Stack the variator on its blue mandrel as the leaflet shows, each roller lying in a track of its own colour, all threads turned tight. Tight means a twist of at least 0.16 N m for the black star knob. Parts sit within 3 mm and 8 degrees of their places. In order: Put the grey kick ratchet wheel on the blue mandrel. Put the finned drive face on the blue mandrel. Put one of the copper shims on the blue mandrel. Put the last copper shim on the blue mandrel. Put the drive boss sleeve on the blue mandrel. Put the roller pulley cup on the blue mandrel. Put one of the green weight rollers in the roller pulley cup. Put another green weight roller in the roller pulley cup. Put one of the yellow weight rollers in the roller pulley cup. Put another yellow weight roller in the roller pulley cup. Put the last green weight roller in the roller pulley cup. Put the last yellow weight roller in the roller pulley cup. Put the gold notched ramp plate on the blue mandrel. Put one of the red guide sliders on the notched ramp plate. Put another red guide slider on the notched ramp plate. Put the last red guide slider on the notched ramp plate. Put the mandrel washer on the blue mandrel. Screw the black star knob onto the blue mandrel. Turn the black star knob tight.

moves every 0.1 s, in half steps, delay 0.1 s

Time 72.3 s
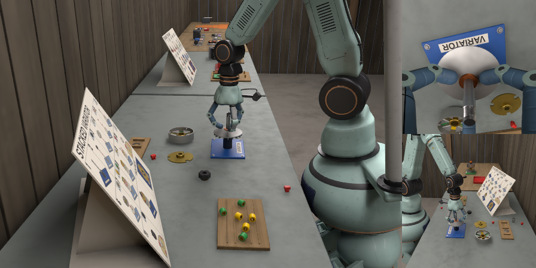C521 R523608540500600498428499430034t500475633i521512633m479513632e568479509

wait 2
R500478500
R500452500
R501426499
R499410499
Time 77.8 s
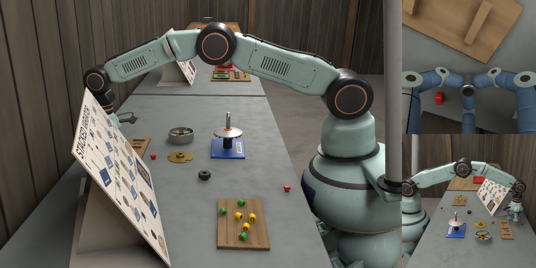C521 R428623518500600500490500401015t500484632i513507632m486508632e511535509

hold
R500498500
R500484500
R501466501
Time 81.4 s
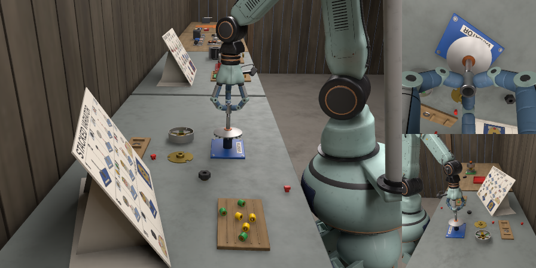C521 R523592540499600501499501400015t500484632i513507632m486507632e581475502

R500516500
R500518500
R500522500
R500532500
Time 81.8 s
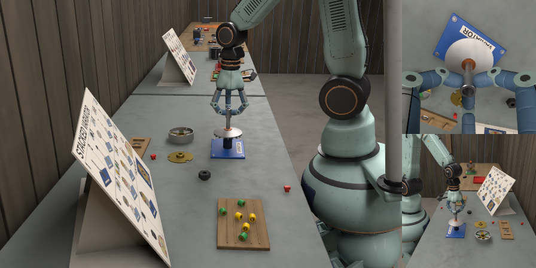C521 R523596540499600501499501400015t500484632i513507632m486507632e578475503

R501540499
R500538500
R500528500
R500514500t500502499i498498499m504498497
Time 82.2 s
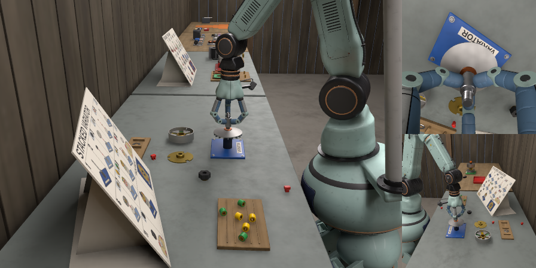C521 R523604540499600501499501400015t500484632i513507632m486507632e573477506

hold
Ri497498499
hold
Ri498498499m503499498
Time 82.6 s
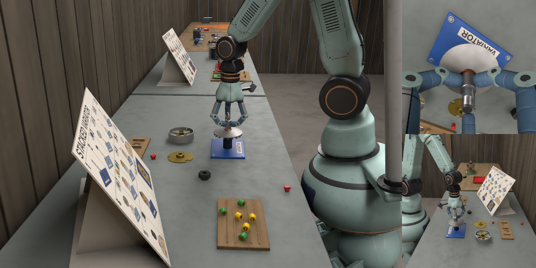C521 R523605540499600501499501400016t500483632i514507632m486507631e572477507

Rt500501499i499499499m501500499
Rt500499500i501500500m499500500
Rt500497500i503502500m497501500
Rt500495500i505503500m496502500
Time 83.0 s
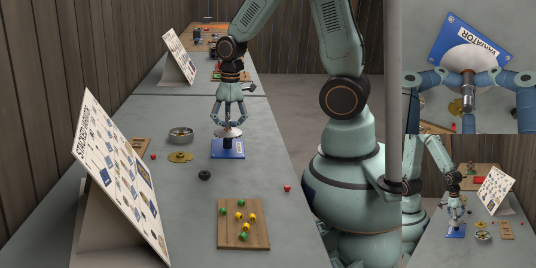C521 R523605540499600501499501400018t500482632i515507633m485508632e572477507

Rt500495500i505504500m495503500
Rt500497500m497503501
hold
hold
hold
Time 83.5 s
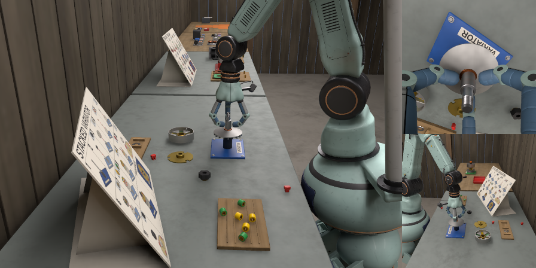C521 R523605540499600501499501400030t500477632i520511633m481511632e572477507

R500482500
R500460500
R501444499
R501440499
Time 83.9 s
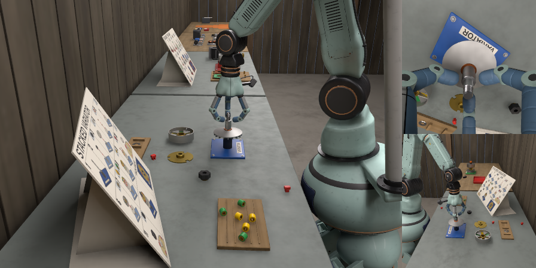C521 R523599540498600501499501400030t500477632i520511633m481511633e575476505

R499450501
R500466503
R500484500
R500496500
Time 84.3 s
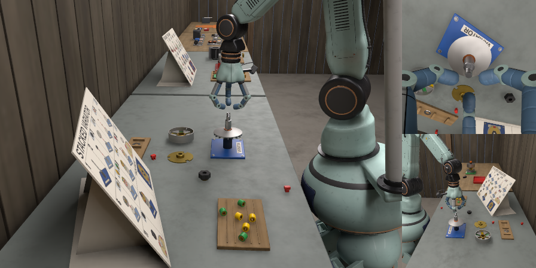C521 R523589540498600501499501400030t500477632i520511633m481511633e582475501

R500500500
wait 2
Rt500493506i506504506m494504506
Rt500477514i522513514m478513514
Rt500459515i536521515m463521515
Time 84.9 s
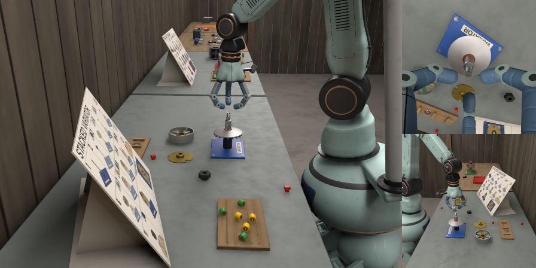C521 R523589540499600501499501400038t500472636i524514637m477514637e582475501

Rt500456508i542524507m458524507
Rt500467501i527516501m472516501
Rt500481497i516509497m484509497
Rt500492498
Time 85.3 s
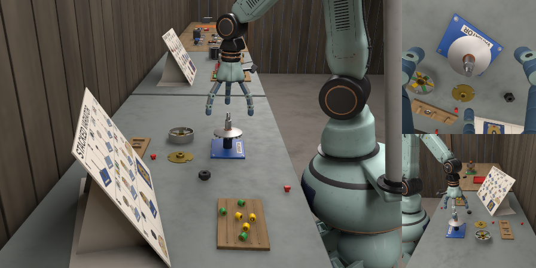C521 R523589540499600501499501400141t500421648i568539648m432539648e582475501

hold
hold
R476506496t500506500i495497500m505497500
R447512491500502500500t500513500i489494500m510494500
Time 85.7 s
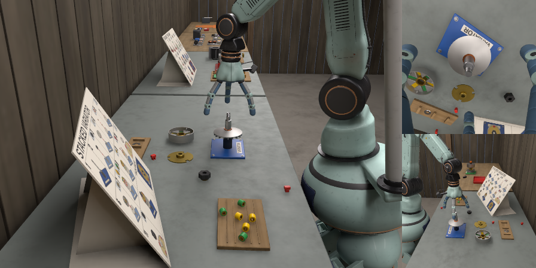C521 R521589540499600501499501400142t500420647i569540647m431540647e581475502

R418516493500504500500t500512500i490494500m510494500
R398520500499506499500t500509500i491495500m509495500
R393522525497506500500t500506500i492495500m509495500
R398520555499506501500t500504500i496498500m504498500
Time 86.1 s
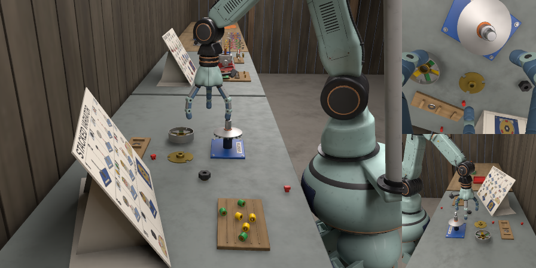C521 R504593540500600501495501400117t500433647i558533647m442533647e569478507

R411520578499508501500t500505500i496498500m503498500
R427524585500508500500t500497500i496498500m504498500
R448538572501506501500t500504501i488493500m512493500
R466550550501504501500t500503500i499500500m501499500
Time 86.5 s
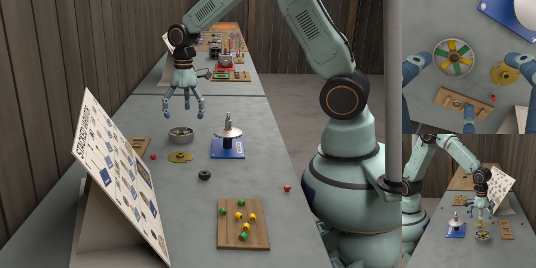C521 R486598556501600500490500400107t500436647i552530647m448530647e551488518

R482550527t500508500i494496500m506496500
R493540510t500501499i505503500m495503500
R500520500
R501506499
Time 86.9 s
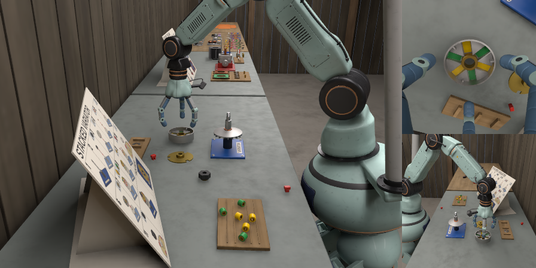C521 R482608561501600500489500401098t500441647i549528647m451528647e543495523

hold
hold
R504514501499502501500
R507528504499504501500
